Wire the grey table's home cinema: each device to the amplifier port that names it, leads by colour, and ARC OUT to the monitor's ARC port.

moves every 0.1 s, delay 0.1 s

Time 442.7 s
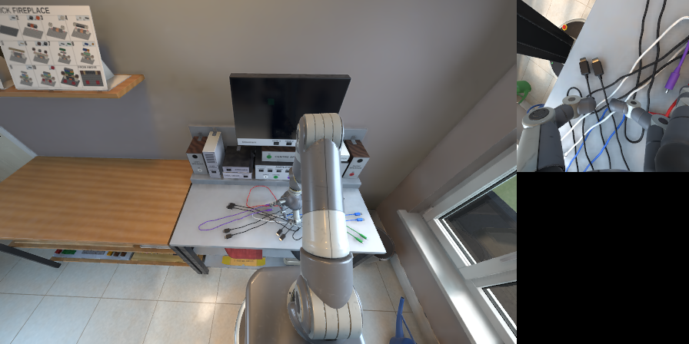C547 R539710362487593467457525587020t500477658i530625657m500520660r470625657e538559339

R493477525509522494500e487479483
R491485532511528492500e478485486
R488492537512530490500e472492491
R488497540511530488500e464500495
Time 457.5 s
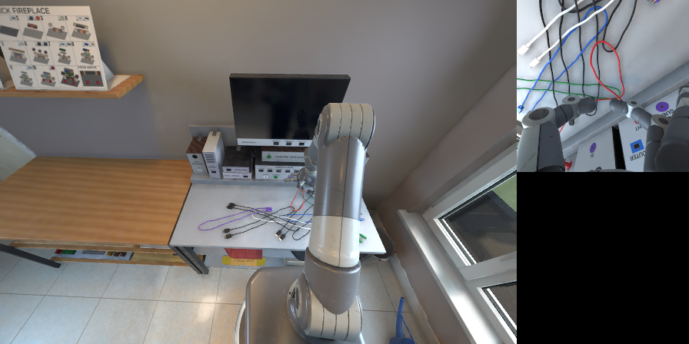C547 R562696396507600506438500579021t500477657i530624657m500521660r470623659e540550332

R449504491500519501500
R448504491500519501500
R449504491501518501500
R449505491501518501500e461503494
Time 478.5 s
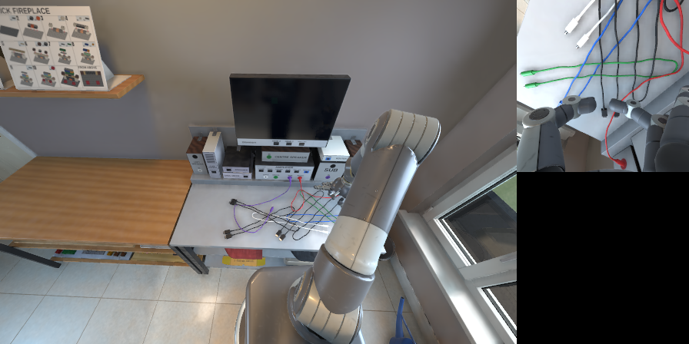C547 R612698377504600504453498588020t500477658i530625657m500520660r470617664e574552323

R546505479500521499500
R546507479500520499500
R542509481500518499500r500506495
R530511486500515499500
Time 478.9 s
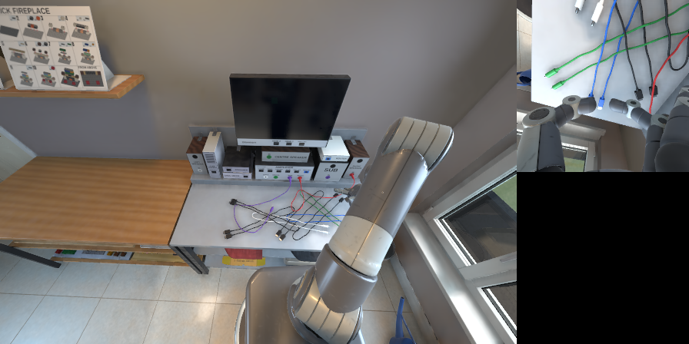C547 R632701368506600503482498598020t500477658i530625657m500520660r470616664e582556322

R519513491500511499500
R508513496500506500500r500505496
R502510499r500505496
R500506500r500505496
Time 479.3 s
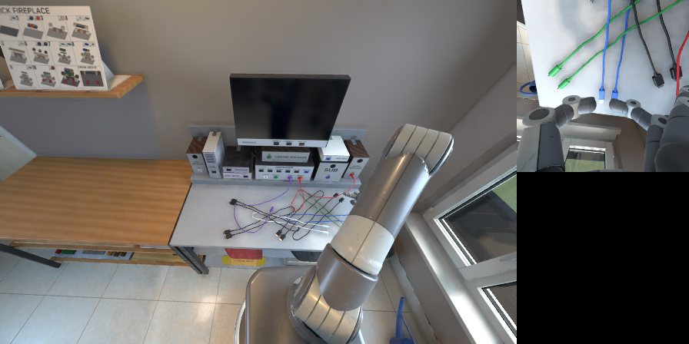C547 R637707365506600502493498600020t500477658i530625657m500520660r470620661e586561323

Rr500504496
hold
hold
hold
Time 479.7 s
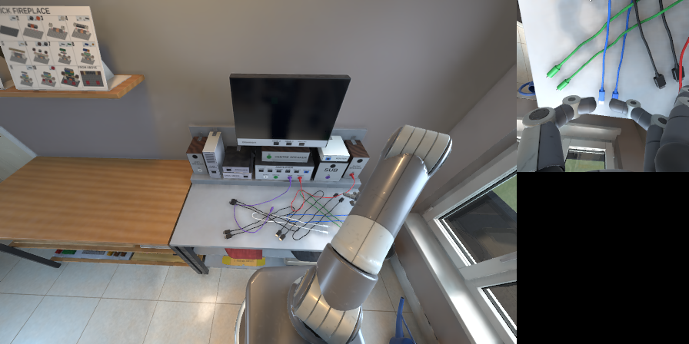C547 R637707365506600502492498600020t500477658i530625657m500520660r470624657e586561324

R501511500500498500500
R503522500500495500500
R505529500500494500500
R505530501500494499500
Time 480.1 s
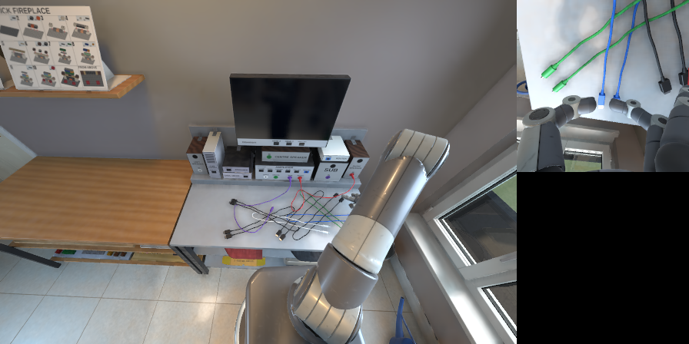C547 R638715365506600502486499599020t500477658i530625657m500520660r470624657e590567325

R503527500500496499500
R501520501
R500514501
R500509501
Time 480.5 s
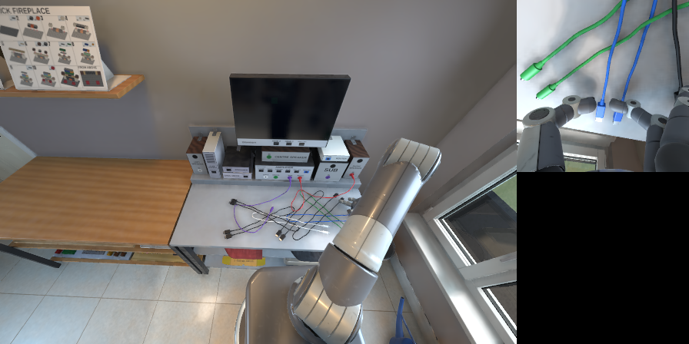C547 R639725366507600502483499599020t500477658i530625657m500520660r470624657e593574328

R500504501i500502498
hold
R500501500500500500500
Rt500504500i500499501m500496500
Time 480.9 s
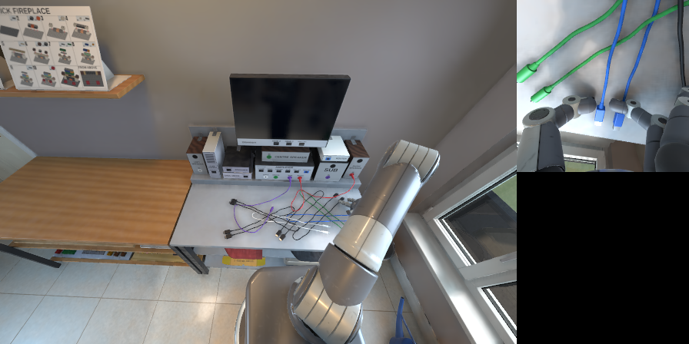C547 R639726366506600503483498598020t500477658i530626656m500520660r470624657e594575328

Rt500505500m500495500
Rm500495500
R500500500t500504500m500495500
Rt500503500m500495500
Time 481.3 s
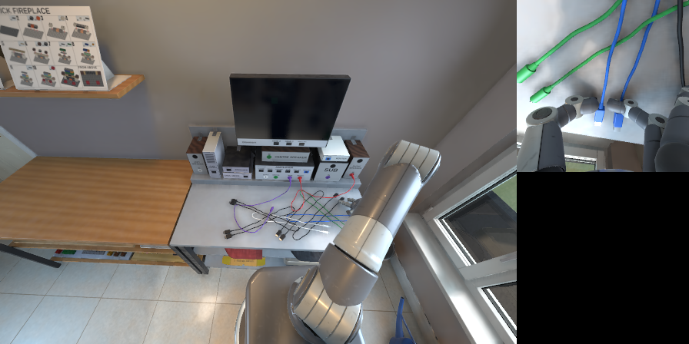C547 R639726366506600503483498598010t500482658i530625656m500515660r470624657e594575328

Rt500503500m500495500
Rt500504500m500495500
Rt500504500m500495500
Rt500504500m500495500
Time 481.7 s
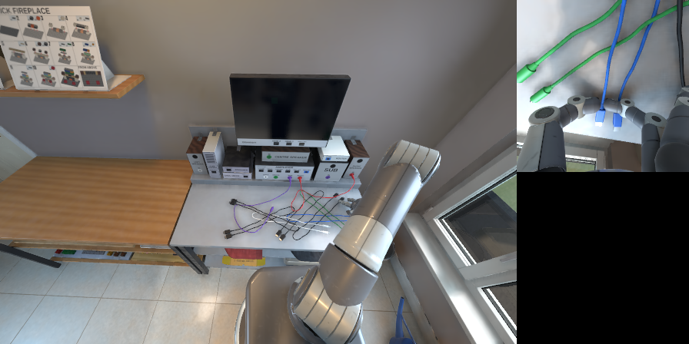C547 R639726366506600503483498598002t500485658i530625656m500510661r470624657e594575328

Rt500501500m500499500
Rt500503498i500498502m500494496r500498502
Ri500496503r500495504
Ri500496504r500494505
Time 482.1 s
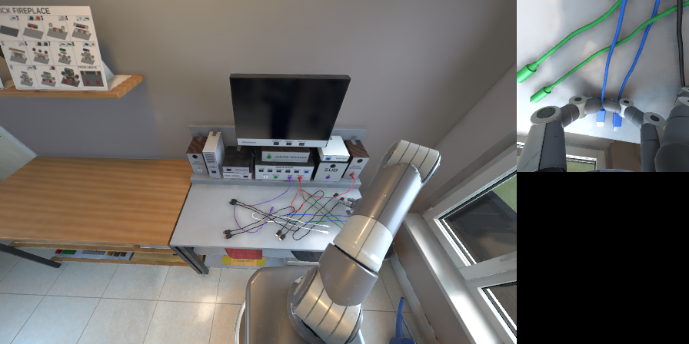C547 R639726366506600503483498598000t500486658i530625657m500509660r470623658e594575328

Ri500496504m500494497r500494505
Ri500494505
Ri500496504r500497502
hold
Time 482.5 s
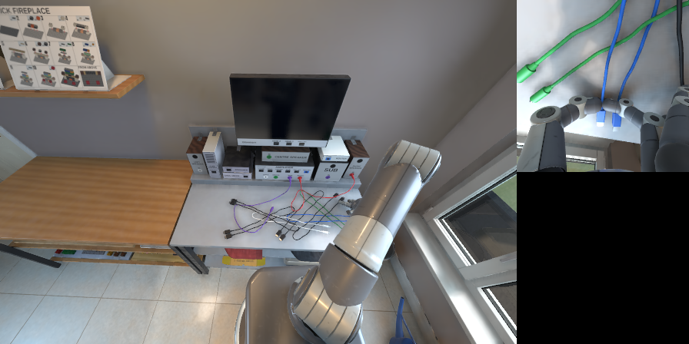C547 R639726366506600503483498598000t500486658i530620661m500509660r470617663e594574327

hold
hold
R500495500
R499488500
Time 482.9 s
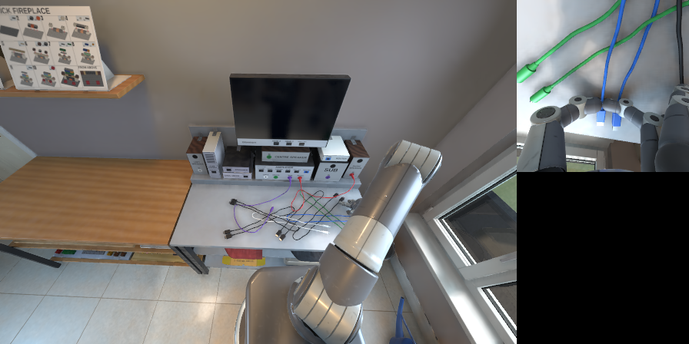C547 R639725366506600503483498598000t500486658i530619662m500509660r470616664e594574327

R497479503499497500500
R493473508499493500500
R485468517499486499500
R476466525499480500500
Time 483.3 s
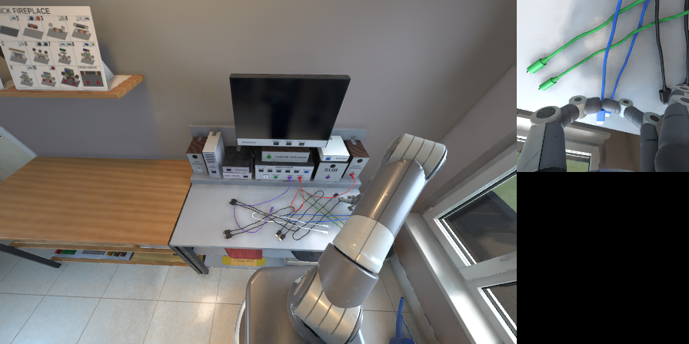C547 R636714370506600503471499596000t500486658i530618663m500509660r470616664e589566326

R473464530499477500500
R473464529499476500500
R470465524499476500500
R465468520499476501500
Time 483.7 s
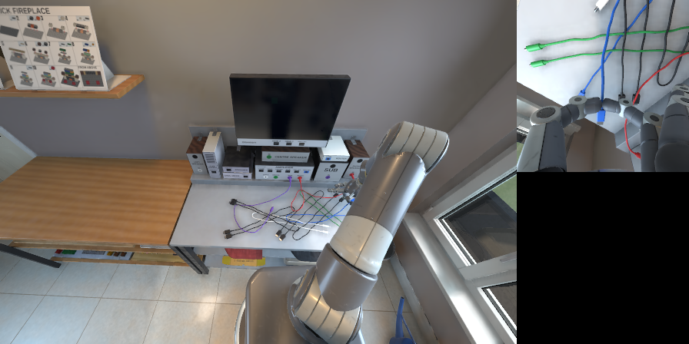C547 R624698382505600504439500579000t500486658i530618663m500509660r470616664e581557323

R458477518498477502500
R453486517498477502500
R451492519499477501500
R450495520499476501500
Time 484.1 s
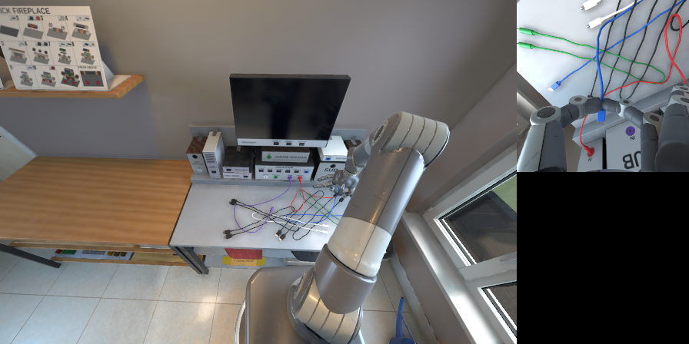C547 R603690390502600504414500552000t500486658i530618663m500509660r470616664e574552323

R451498521498476502500
R452499523498477502500
R454501525498478501500e484508516
R459503526499480501500
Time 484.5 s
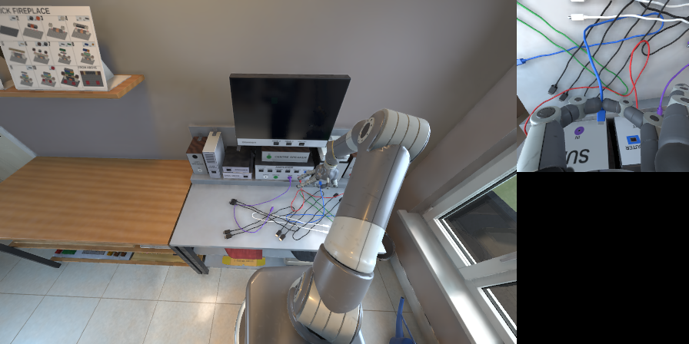C547 R582690401500600501402499518000t500486658i530618663m500509660r470616664e568554329

R473505525499485501500
R487506522499491500500
R496504518500496500500
R499503512
